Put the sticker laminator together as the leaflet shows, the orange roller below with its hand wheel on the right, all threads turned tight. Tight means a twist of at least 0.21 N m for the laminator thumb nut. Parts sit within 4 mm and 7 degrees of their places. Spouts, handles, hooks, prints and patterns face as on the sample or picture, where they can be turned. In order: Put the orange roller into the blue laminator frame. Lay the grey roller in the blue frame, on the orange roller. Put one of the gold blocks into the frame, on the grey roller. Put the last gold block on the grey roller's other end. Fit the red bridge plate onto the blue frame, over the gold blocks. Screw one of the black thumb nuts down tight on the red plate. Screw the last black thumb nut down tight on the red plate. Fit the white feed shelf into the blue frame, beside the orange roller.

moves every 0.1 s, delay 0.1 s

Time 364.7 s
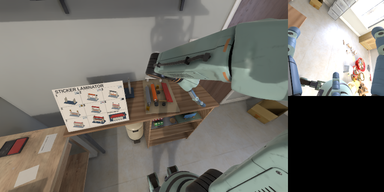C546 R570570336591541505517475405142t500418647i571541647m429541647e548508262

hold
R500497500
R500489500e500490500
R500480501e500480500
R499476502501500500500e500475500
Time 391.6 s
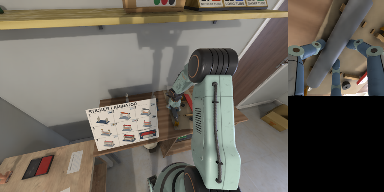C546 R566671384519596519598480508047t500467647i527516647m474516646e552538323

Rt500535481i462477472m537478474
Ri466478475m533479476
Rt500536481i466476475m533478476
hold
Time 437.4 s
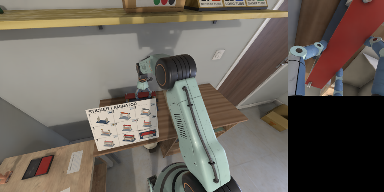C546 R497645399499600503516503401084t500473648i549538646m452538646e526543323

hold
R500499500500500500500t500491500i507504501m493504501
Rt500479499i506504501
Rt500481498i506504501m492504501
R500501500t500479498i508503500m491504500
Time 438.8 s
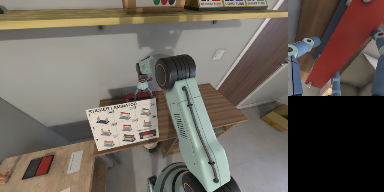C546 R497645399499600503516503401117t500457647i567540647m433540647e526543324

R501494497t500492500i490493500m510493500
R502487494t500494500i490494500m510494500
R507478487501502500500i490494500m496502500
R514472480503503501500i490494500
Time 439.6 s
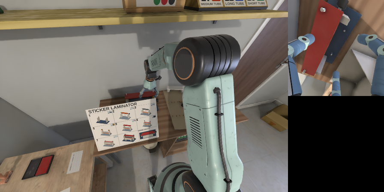C546 R514630385497599514503514401110t500439647i544526647m433539647e537523304

R554500476507514502500i490494500
R554504478506515501500i490494500
R555507479504516501500i490494500
R554509480502516501500i489494500
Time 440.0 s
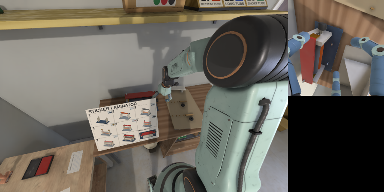C546 R539631376498597524481523405103t500436646i533519647m433539647e546515292

R554512481500516500500t500507501i496497499m507496502
R552514483498516500500t500521500i483490493m525485504
R553517484496516500500t500511500i497498500m507495499
R552519484494515500500t500508500m504497498
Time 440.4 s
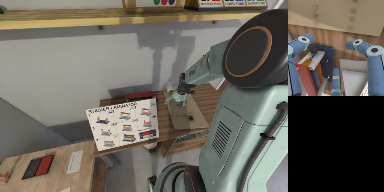C546 R563637368502598522458521412071t500451647i520511644m449529650e552515292

R552522484492515500500t500504500i505503503m501499497
R552525485491514501500t500511500m507497499
R550529487491513502500t500512499m509495499
R546533489491512502500t500512500m510495500
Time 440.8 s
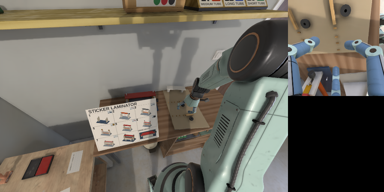C546 R585648361503600509440509421066t500460647i524514646m452528647e562520300

R537536491492509502500t500512500m510494500
R525535494494506501500t500505500m510494500
R513526497496503500500t500505500m510494500
R505518498498502500500t500502500m510494500
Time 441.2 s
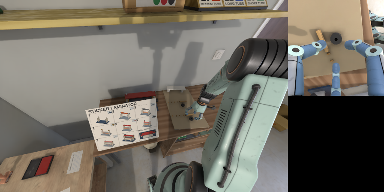C546 R597663357501600499432500427051t500470647i524514646m464521647e572530311

R501508500m511494500
R500503500t500508497i490494496m510494497
Rt500520492i476486488m522487490
Rt500498501i502501501m502499501
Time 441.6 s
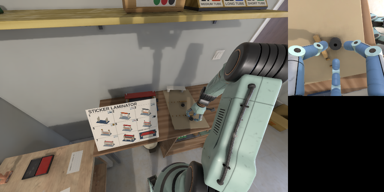C546 R597665357501600499431500428025t500480644i515508643m479512644e573531312

Rm497502503
R500504501t500488504
R500508501500500501500
R500513501
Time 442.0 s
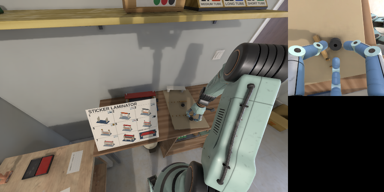C546 R597666358500600499431499428039t500472647i524514647m476514646e573532313

R500516501500500501500
R500515500
R500510500
R500505500
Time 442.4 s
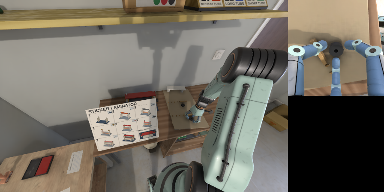C546 R597672358499600499431499428040t500471646i524514647m476514646e575536317

hold
hold
Rt500506500i495497500m505497500
Rt500512500i489494500m510494500
Rt500512500m510494500
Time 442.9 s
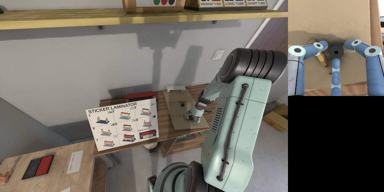C546 R597673358500600499431499428030t500477647i520512647m480512647e575536317

Rt500503499i495497498m504497498
Rt500507495i489493493m511494493
Rt500514492i481489488m519489488
Rt500516492i479488487m521489488
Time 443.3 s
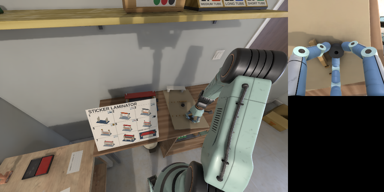C546 R597673358500600499431499428025t500479646i518510646m482510646e575536317

hold
hold
R500494500
R499486501m520491489
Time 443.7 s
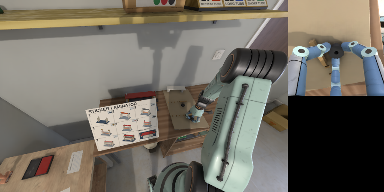C546 R597672358499600499431499428024t500480646i518510646m482509646e575535316

R497474506
R495465514
R490459526
R486459535500499500500
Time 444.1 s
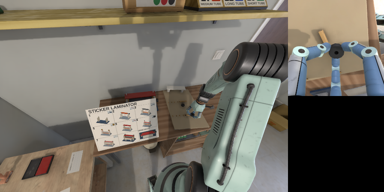C546 R594658364500600499431499428024t500480646i518510646m482509646e570530312

R482462540500496500500
R480466542500494500500
R478469544500492501500
R475471546500490501500
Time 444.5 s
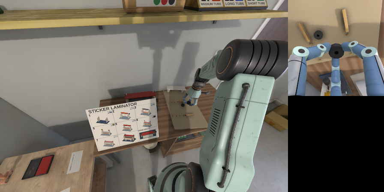C546 R586642383500600499438499422024t500480646i518510646m482509646e564530314

R473474545500489500500
R470476545501488500500
R467479543501487501500
R464481541501487501500
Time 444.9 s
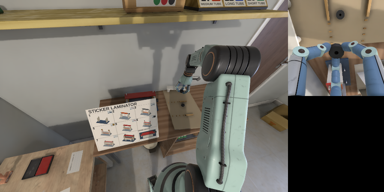C546 R572631402500600499453499412024t500480646i518510646m482509646e559537322

R460483539500486500500
R456485536500485500500
R451488529501485501500
R446490522501485501500
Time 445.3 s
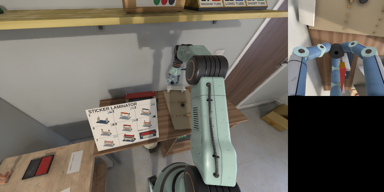C546 R553624417500600499474499404024t500480646i518510646m482509646e551548331

R444493513501486500500
R442496505501486500500
R442497498500487501500i480487488m520492490
R443499492500487501500
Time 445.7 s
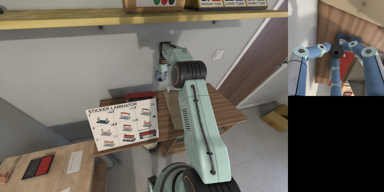C546 R528622420500600499494499400024t500480646i518510646m482509646e540553334

R442500488500487501500
R443501485500488500500
R443503482500489500500
R445503480500490501500
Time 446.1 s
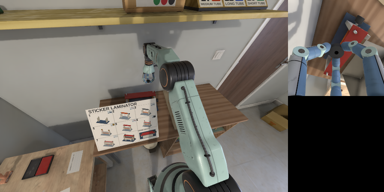C546 R502623413500600499513499401024t500480646i518509646m483510646e528552330

R446504478500490501500
R446506478500491501500
R447509477500493500500
R448512477500494500500
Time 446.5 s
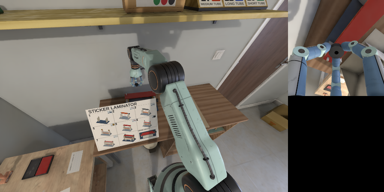C546 R478626403500600499526499404024t500480646i518509646m483510646e517551326

R456516481500495501500
R466520484500496501500
R480519490
R492515497500499500500
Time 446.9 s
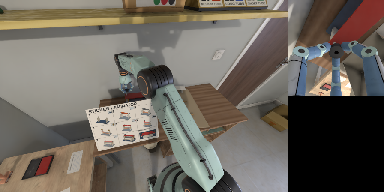C546 R463633396500600499532499405024t500480646i518509646m483510646e510553324

R499508500
R500503500i479489488
R500500500500500501500
hold
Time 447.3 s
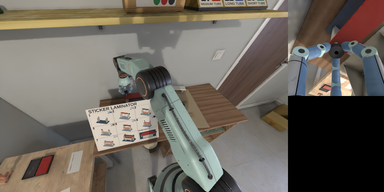C546 R463635396499600499532500405024t500480646i518510646m483510646e509554324

hold
R501503500
R500505500
R500506500
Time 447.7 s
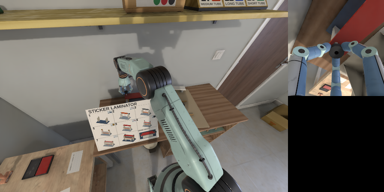C546 R463636396499600499532500405024t500480646i518510646m483510646e509554324

R500506500
R500505500
R500504500
hold
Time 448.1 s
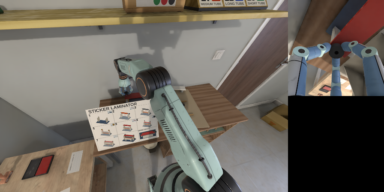C546 R463639396499600499532500405024t500480646i518510646m483510646e509555324

hold
R500500500
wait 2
R500501500
R500502500
R500503500
R500503500500504500500
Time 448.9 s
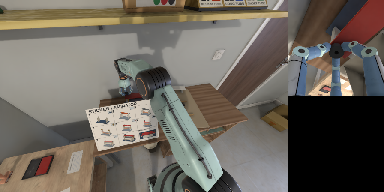C546 R463639396499600499532500405024t500480646i518510646m483510646e509555325

R501502500500523500500
R501501500500544500500
R501501500500554500500
R501501500501555500500
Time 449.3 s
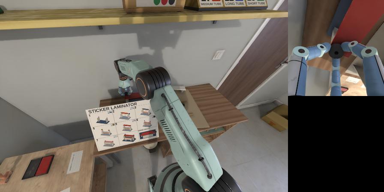C546 R463640396499600500489500401024t500480646i518510646m482510646e509555324

R501501500501556500500
R501501500500556500500
R501501500500555500500
R501501500500556500500
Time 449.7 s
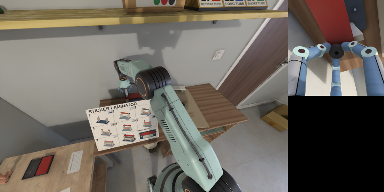C546 R463640396500600501418501442024t500480645i518510646m483510646e509555324

R501501500500555500500
R501501500501555500500
R501501499501555500500
R500501499500556500500
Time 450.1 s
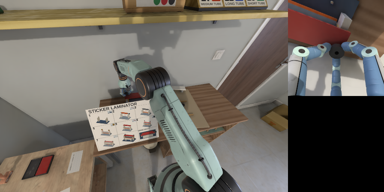C546 R463640396502600501402501522024t500481645i518510646m483511646e509555324

R500501500500555500500
R500501500501556500500m519489489
R500501500501555500500
R500501500500556500500
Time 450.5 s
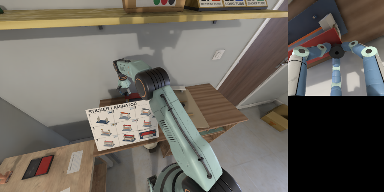C546 R463640395502600500451501587024t500481645i518510646m483511646e508556324

R500501500500555500500
R500501500500554500500
R500501500500554500500
R500501500501555500500
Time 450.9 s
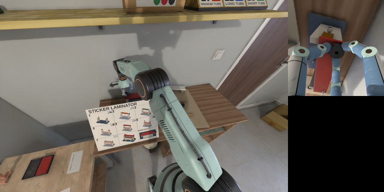C546 R463640395502600498531501595024t500480645i518510646m483510646e508557325

R500501500501556500500
R500501500500555500500
R500501501500556500500
R500501501500557500500
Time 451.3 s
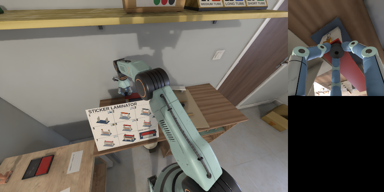C546 R463640395501600498591500540024t500480645i518510646m483510646e508557325

R500501501500556500500i478489487
R501501501500554500500
R501501500500555500500
R501501500501553500500
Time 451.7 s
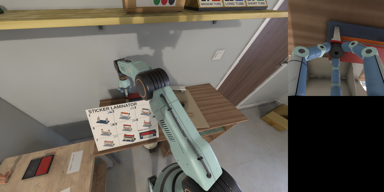C546 R463640396500600498591499458024t500480646i518510646m482509646e509556325

R501501500500532500500i479489488m520492490
hold
hold
R500501500500500499500
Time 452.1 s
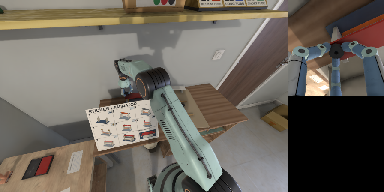C546 R463640396499600498568499427024t500480646i518510646m482509646e509556325

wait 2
Rt500511495i484491492m516494493
Rt500504499i494497498m506498498
Rt500499500i501500500m499500500
Rt500497500i502502500m497502500
Rt500496500i503502500m497502500
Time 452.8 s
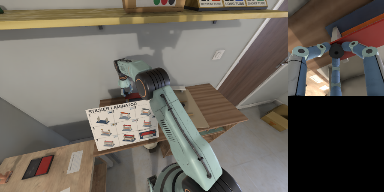C546 R463640396500600498568499426028t500478646i520511646m480510646e509556325

hold
Rt500498500i502501500
R500500500t500498500i502501500m498502500
R500500500500496500500
R500500500500476500500i502501500
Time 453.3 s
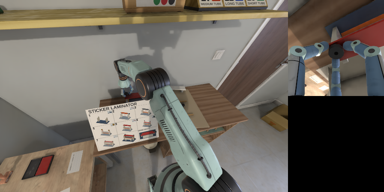C546 R463641396500600498568499427035t500474646i522513646m478512646e509557325

R500499500501455500500t500499500m499501500
R500499500501446500500
R500499499500445500500
R500499499500444499500
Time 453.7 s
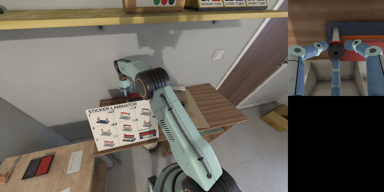C546 R463640396500600499599500484038t500473646i524514646m477514646e509556325

R500499500500445499500
R500500500499444500500
R500500500499444500500
R500500500500445500500
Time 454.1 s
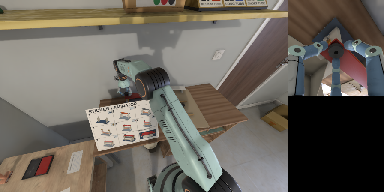C546 R463640395501600499577500564038t500473646i524514646m477514646e508556325

R500500500500445500500
R500500500499444500500
R500500500499443500500
R500500500499443500500
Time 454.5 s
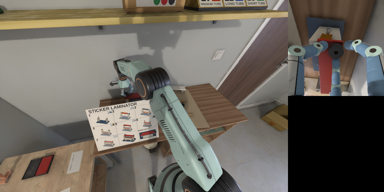C546 R463640396501600499504501600038t500473646i524514646m477514646e508556325

R500500500500444500500
R500500500500444500500
R500500500500445500500
R500500500499444500500
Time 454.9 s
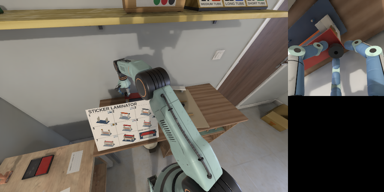C546 R463640396501600500428501569038t500473646i524514646m477514646e509556324

R500500500499444499500
R500500500500444499500
R500500500500444500500
R500500500499444500500
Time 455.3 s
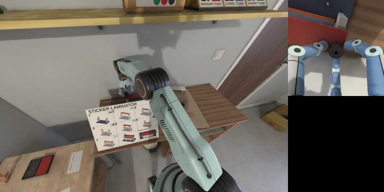C546 R463640396501600500400501492038t500473646i524514646m477514646e508556325

R500500500499444500500
R500501500500443500500
R500500500500444500500
R500500500500445500500
